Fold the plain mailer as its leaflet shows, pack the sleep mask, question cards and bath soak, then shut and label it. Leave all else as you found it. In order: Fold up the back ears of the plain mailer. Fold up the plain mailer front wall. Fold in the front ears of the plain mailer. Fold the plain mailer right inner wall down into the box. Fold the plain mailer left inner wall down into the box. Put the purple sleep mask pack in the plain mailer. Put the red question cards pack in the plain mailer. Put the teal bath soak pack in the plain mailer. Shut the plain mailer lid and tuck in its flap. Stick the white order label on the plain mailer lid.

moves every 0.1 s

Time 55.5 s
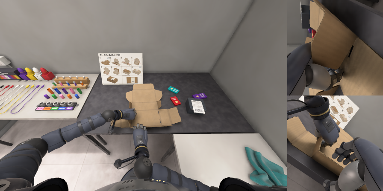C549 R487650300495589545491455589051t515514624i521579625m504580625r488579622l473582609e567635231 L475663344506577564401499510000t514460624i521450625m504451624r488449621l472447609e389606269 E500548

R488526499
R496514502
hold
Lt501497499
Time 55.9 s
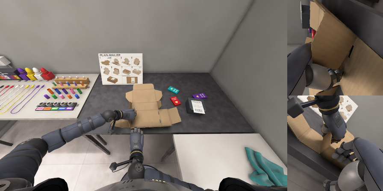C549 R484657299497588547493453588051t515514624i521579625m504580625r488579622l473582609e564635230 L475664344506577564401499510000t514460624i521451625m504451624r488449621l472447609e389606269 E500548

hold
hold
hold
R500501502
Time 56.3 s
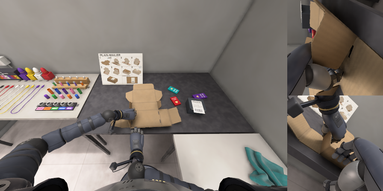C549 R484657300497589546493454588051t515514624i521579625m504580625r488579622l473582609e564635230 L475664344506577564401499510000t514460624i521450625m504451624r488449621l472447609e389606269 E500548

hold
hold
hold
R504484500 L497499500t500499499i500498500m500498500r500498501l500498501
R510470502499498500500 L497491500498500501500t500510501i501487503m500492501r499488502l499490502
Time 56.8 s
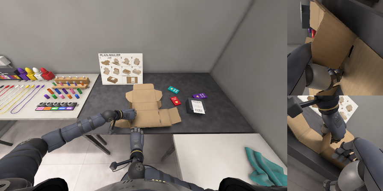C549 R484655300497589546493454588051t515514624i521579625m504580625r488579622l473582609e564635230 L475663343506577564401499510000t514459623i522449626m504450624r488449622l472446609e389606269 E500548

R520468515495489498500e526496520 L498481502495500501500t500523501i502476501m499480501r499476501l499480501
R528474530490479496500e541490540 L500475504492500500500t500526501i500475500m500477501r500473500l500478500
R531480537488475495500e543486543 L501476505490500499500m501484500r501484498
R529484537487475496500e541480545 L501478506489500500500t500508500i498491499m501488500r501493499l502491499
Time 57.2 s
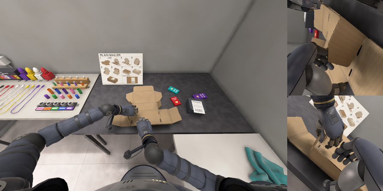C549 R495643309491594534469465588051t515514624i521579625m504580625r488579622l473582609e578632243 L475655344506583555401500510044t514484624i522423627m504427626r487422622l471423610e388601273 E500548

R525488535488474495500 L499479508488500500500i499497499l501495499
R522491534489472494500 L498480511485500499500t501500500r500499500
R519497532490470494500 L498483514482500499500t501499500
R515502529492468495500 L498487518481500499500
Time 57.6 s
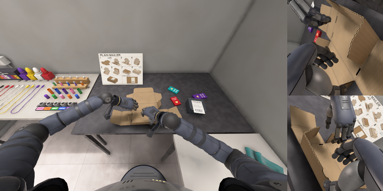C549 R504640322490598517437481576051t515514624i521579625m504580625r488579622l473582609e596617265 L474647347506592539401502510051t515486624i521420626m504421626r488420622l472418610e391596282 E500548

R511508526495468495500 L499490519481500499500
R508511524496468494500 L498491519481500499500
R506512523496467494500t499501500 L498492519481500499500
R505511523497467495500 L497493520481500499500
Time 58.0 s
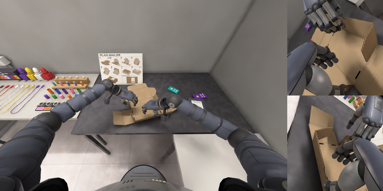C549 R509643334495600504406494533051t515514624i521579625m504580625r488579622l473582609e599604281 L473643355508599508401507509050t515486625i521420626m504421626r488420622l472418610e401592293 E500548

R504516523497470496500 L497499518483500499500
R503524523498476496500 L498508514487499499500
R501529519499485498500t500501500 L499517509492499500500
R500529511500493499500 L499522504497500500500
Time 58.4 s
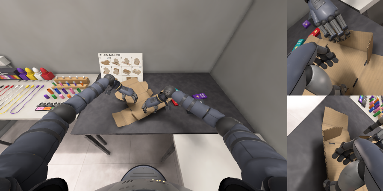C549 R510652343499600500400499499050t515514624i521579625m504580625r488579622l473582609e589601290 L473645360510599488401511507050t515486625i521420626m504421626r488420622l472418610e413591300 E500548

R500529504 L499523500
R500527500 L500522499
R501525499 L500517500
R501526499t498501500i501498500 L500509500
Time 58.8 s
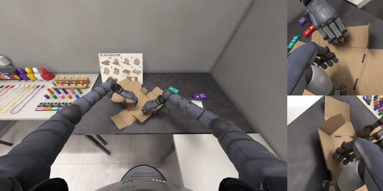C549 R510662345498600501400498498055t518511625i520582625m504580625r488579622l473582609e585605290 L473654361510599488401511507050t515486625i521420626m504421626r488420622l472418610e417594301 E500548

R501525498
Rt496505499i502495500
R502514498m500501501
Rt497506500
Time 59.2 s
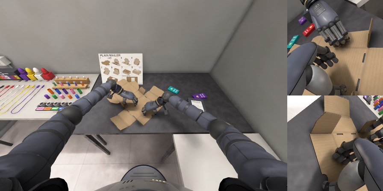C549 R510665346497600501400497498053t517511624i520580625m504578624r488579622l473582609e584606290 L473655361510599488401511507050t515486625i521420626m504421626r488420622l472418610e417594301 E500548

Rt496507500i501498501m500502501
Rt496508500
Ri502497501m500503501
Rt495509499
Ri502497501 L500500501
Rt495510499m500503502
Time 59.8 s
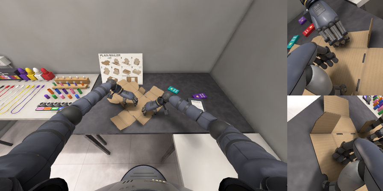C549 R509665346497600501400497498053t517511625i521580625m504579625r488579622l473582609e584606290 L473655361510599488401511507050t515486625i521420626m504421626r488420622l472418610e417594301 E500548

Rt494510499
Rt494511499i502496501
Rm499503501 L499500502
Rt493512498 L499487502
Rm499503501 L498474503499498500500e486489501
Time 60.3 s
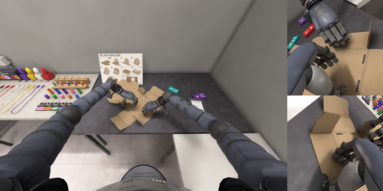C549 R510665346496600501400496499053t517512625i521580626m504579625r488579622l473582609e584606290 L473652360510599488401510507050t515486625i521420626m504421626r488420622l472418610e416594301 E500548

Rt493512498i502495500 L491472504499490500500
Rt493513498 L483478504499481500500
Ri502494500 L475488505500472500500
Rt492513498 L471496506500467499500
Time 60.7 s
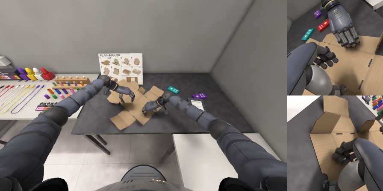C549 R510665346496600501400496499053t517512624i521581626m504580625r488579622l473582609e584606289 L466642362512599491402510481050t515486625i521420626m504421626r488420622l472418609e402591295 E500548

Rt492514498i502493500 L471502506499465499500
L473505506499467499500e468496475
L482515505500477500500
Rt492515497 L491526503500489500500
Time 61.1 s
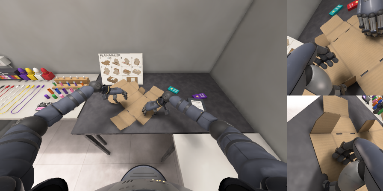C549 R510665346496600501400496499053t516512624i521581626m504580625r488579622l473582609e584606290 L456643364515599497419511443050t515486625i521420626m504421626r488420622l472418609e389591285 E500548

Ri501493500 L497531502499496500500
Rt492516497 L498527503
Ri501492500 L500517503
Rt492517497
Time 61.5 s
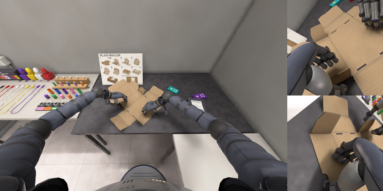C549 R510665346496600501400496499053t516512624i521581625m504580625r488579622l473582609e584606289 L455654364516599497422510438050t515486625i521420626m504421626r488420622l472418609e391595284 E500548

L499502502
hold
Rt492518497i502491500
hold
Rt492519497 Lt500495500i500505500m500505500r500505500l500504500
hold
Ri502490500 Lt500495500i500505500m500505500r500505500l500504500
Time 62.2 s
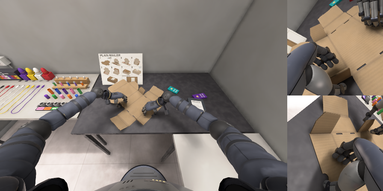C549 R510665346496600501400496499053t515513624i521581626m504580625r488579622l473582609e584606289 L455654364515599497422510438043t515482625i521424626m504425626r488424622l472421609e391595284 E500548

Rt492519497 Lt500496500i500506500m500505500r500505500l500504500
Lt500496500i500506500m500505500r500505500l500504500
Rt491520496i502489499 Lt500496500i500506500m500506500r500505500l500504500
Rm500501501 Lt500495500i500506500m500505500r500505500l500504500
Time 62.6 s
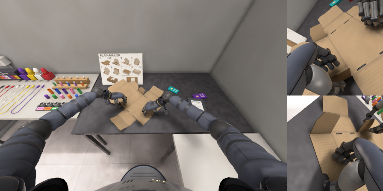C549 R510665346496600501400496499053t515513625i521581626m504580625r488579622l473582609e584606289 L455654364515599497422510438033t515478625i521430626m504430626r488429622l472426609e391595284 E500548

Ri501489499 Lt500495500i500506500m500506500r500505500l500505500
R501514497 Lt500495500i500506500m500506500r500505500l500505500
Rt495519496 Lt500495500i500506500m500506500r500505500l500505500
Rm501499501 L500501502t500495500i500506500m500506500r500505500l500506500
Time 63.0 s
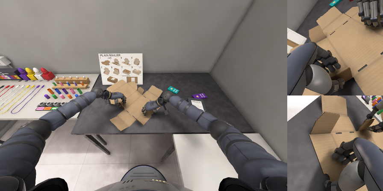C549 R510665346496600501400496499051t513514624i522580625m503581625r488579622l473582609e584606289 L455654364515599497422510438019t515472625i521438626m504438626r488436622l472432610e391595284 E500548

Rt496519496i500489499 Lt500495500i500506500m500506500r500505500l500506500
Lt500494500i500506500m500506500r500505500l500506500
Rt497519497m502498502 Lt500494500i500507500m500506500r500505500l501506500
R502514497 Lt500494499i500506499m500506499r500505500l501506500
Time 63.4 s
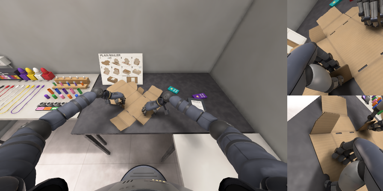C549 R510665346496600501400496499051t513514624i522579625m503581625r488579622l473582609e584606289 L455654364515599497422510438007t515467625i521445626m504445626r488442622l472439610e391595284 E500548

Lt500493499i500504499r500506500l500506500
Rt497519496m502497501 Lt500493498i499505498r500509500l500509500
Rt498519497i499495500 Lt502480493i499512496m500504498
Ri499496500m502496501 Lt504470485i498519491m500507496
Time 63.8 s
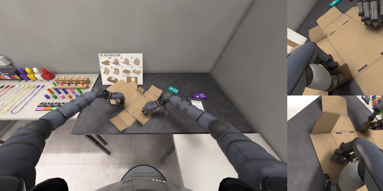C549 R510665346496600501400496499048t513515624i522575625m504581625r488579622l473582609e585606289 L455654364515599497422510438000t515463624i521448626m504450625r488451622l472449610e392595284 E500548

Rt498518497i499497500 Lt504467483i498522489m501508495
Rm502496501 Lt504467483i497523489m501508496
R500512499499499495500t499517497i499498500m501495501 Lt503468484r501505497
R498508501500500492500i499499500
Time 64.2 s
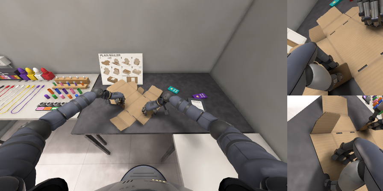C549 R510665346497600501400497499047t514516624i521575625m504581625r488579622l473582609e584606290 L455654364515599497422510438000t516461624i521448626m505450625r488453622l473451610e391595284 E500548

R496506501501501491500t499516497i499500500 L500502502500501500500
R497506500500501494500t499508498i499502500 L500502503500502500500
R500507496499503496500t502489502i500505501m500499501 L501501504500504500500
R500507492499506498500t502485503i500506501 L502501505500506500500
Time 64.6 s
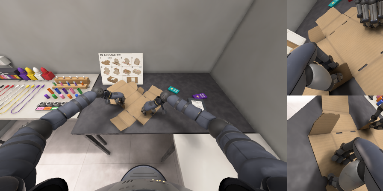C549 R509664346503600502400503501032t513527623i520573625m505575625r488579622l473582609e584605290 L456655364515599496420510440000t516461624i521448626m505451625r488454621l473451610e393595284 E500548

R499507488499508498500t502488502i501507501m499502501 L503500506500508500500r500502499
R497507485499509498500i501509501m499503501 L503500505500509500500
R494507481499511498500i501509501m499504501 L503500505500511500500
R494507479499512498500t500499500i501510501 L504501505500512500500
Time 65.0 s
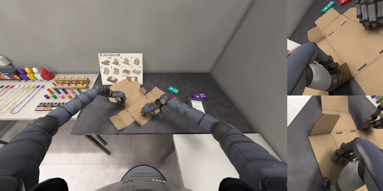C549 R507664341504600501401503515045t515515625i520575625m504576625r488579622l473582609e587607286 L457655366515599494413510451000t516461624i521448626m505451625r487454621l473451610e397595288 E500548

R493508478499512498500t500499500i502510501m500505501 L506501504500513500500
R493508477499513499500i502509500 L508501502500513500500
R493508475499514499500m501504500 L510501501500513500500
R494508475498514498500 L511501500500514500500
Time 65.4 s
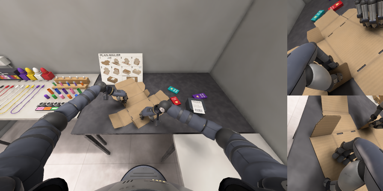C549 R504664334503600501405503532050t515515625i521580625m504578625r488579622l473582609e590610280 L459654367514599492406511466000t516461624i521448626m505451624r487454621l473451610e404595293 E500548

R494508474498513498500m501504501 L513501499500514500500
R494507474499513498500m500503501 L514502497500514500500
R494507474499513498500i502503501 L515502496499514500500
R495507474498513498500 L516502494499513500500
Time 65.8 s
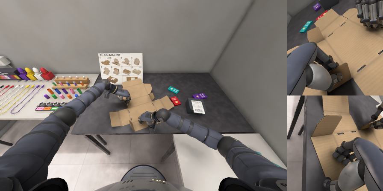C549 R501664323503600500415503552052t515514625i521582625m504580625r488579622l473582609e591616273 L465654366512599489401511489000t516461624i521448626m505451624r487454621l473451610e413594299 E500548

R496507476498512498500i502501501 L516502493500512500500
R497507478498511498500 L514502493500511500500
R498507481498510498500i501499501 L513502493499509500500
R498508483498508498500i501498501m499500500 L511502493499508500500
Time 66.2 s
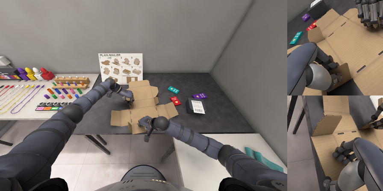C549 R500664316503600500423502564053t515514625i521584626m504581626r488579622l473582609e589620266 L470654364510599488401511504000t516461624i521448626m505451624r487454621l473451610e419593302 E500548

R499508487498505498500i501497500 L509502494499506500500
R500508490498503498500i501497500m500499500 L506502496499504500500t502468484i497524489
R501507493498502498500i501496500 L503502498
R502507496i501496500
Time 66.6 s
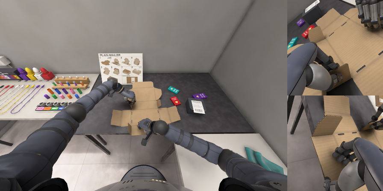C549 R499664312502600499428502570052t515514625i522583626m504580625r488579622l473582609e589622263 L474654362509599487401511512000t516462624i522449626m505451624r487454621l473451610e422593303 E500548

Ri501495500m500499500
Ri500495500 L500502499
Ri500494500
R503503497
R503496498i500493500
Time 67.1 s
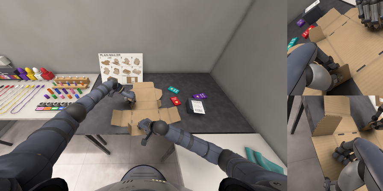C549 R499664311502600499428502570051t515514625i522581625m504580625r488579622l473582609e589622263 L474654362509599487401511511000t516462624i522449626m505451624r487454621l473451610e422593302 E500548

R502489499 L500502499
R500483501
R499478501i499502500
R499474502i499503500
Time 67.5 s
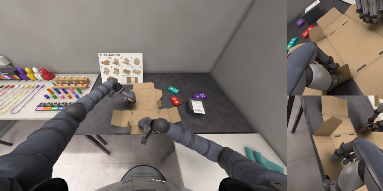C549 R499658311504600498428504570048t515514625i521576625m504579625r488579622l473582609e588621265 L474654362509599487401511511000t516462624i522449626m505451624r487454621l473451610e422593302 E500548

R500469503i500503500
R500465504i500502500e498491519
R501466509500497500500e500488522
R504472517500491500500
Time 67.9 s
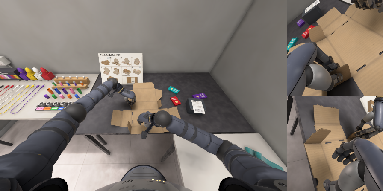C549 R499644313504600498427504569050t515514625i521579625m504579625r488579622l473582609e588617272 L474654362509599487401511511000t516462624i522449626m505451624r487454621l473451610e422593302 E500548

R507483525499485500500
R509494530499480501500
R511500533500478502500
R511501533500478502500
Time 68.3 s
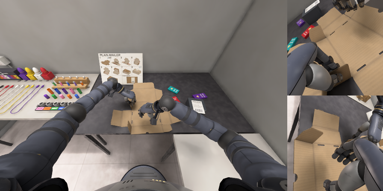C549 R503640325504600499411504546050t515514625i521579625m504579625r488579622l473582609e592609280 L474654362509599487401511511000t516462624i522449626m505451624r487454621l473451610e422593302 E500548

R511501533500478502500
R510501533501478502500
R510504533501478502500
R510508532500478502500
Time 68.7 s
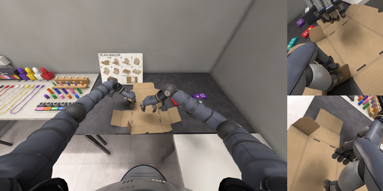C549 R507640340501600500401501516050t515514625i521579625m504579625r488579622l473582609e590603288 L474654362509599487401511511000t516462624i522449626m505451624r487454621l473451610e422593302 E500548

R508518526500482501500
R504532515501489501500
R502539505
R501535500 L499501499
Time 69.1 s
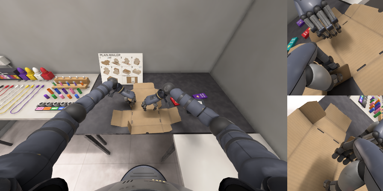C549 R510652347499600500400499498050t515514625i521579625m504579625r488579622l473582609e584604291 L474654361510599487401511511000t516462624i522449626m505451624r487454621l473451610e422593302 E500548

R501529500
R499526500
R499525499
R500523499
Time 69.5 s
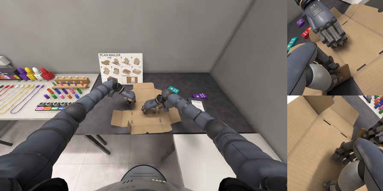C549 R510664347500600500400500498050t515514625i521579625m504579625r488579622l473582609e581608289 L474654361509599487401511511000t516462624i522449626m505451624r487454621l473451610e422593302 E500548

R500516500
R502515499
R502515499t499502500
Rt499503500
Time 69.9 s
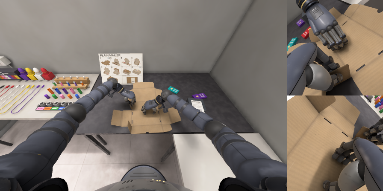C549 R509665349500600501400500498051t516512624i521578625m504579625r488579622l473582609e580608290 L474654362509599487401511511000t516462624i522449626m505451624r487454621l473451610e422593303 E500548

Ri500502500
Rt498504500
Rt498505500m500502500 L499502501502499501500t501467483r501503499e490499497
Ri500502501m500502501 L497501499507497501500
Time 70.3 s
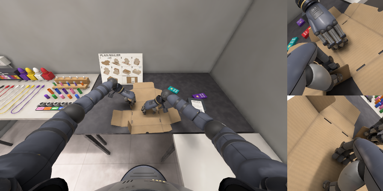C549 R509665348500600501400500498051t516512624i521579625m504579625r488579622l473582609e580608290 L474654362509599488401510511000t515462624i522449626m505451624r487453621l473451610e420593303 E500548

L496500497510496500500
Rt498505501i500502501 L498500495511497500500
Rt497506501 L499500493513499501500m500508495r502505497
L500501489518500501500
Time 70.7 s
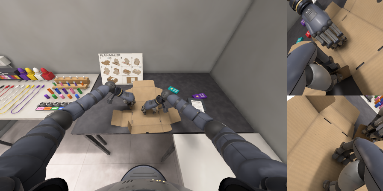C549 R509664348500600501400500498051t516513625i521579626m504579625r488579622l473582609e580608290 L473654359508599509401507509000t515462624i522450626m504451624r488452622l473451610e408596296 E500548

Rt497506500 L500502485522500501500
L501504482525500501500r501504498
L501506482526500501500
Rt497506499 L502508482525500501500
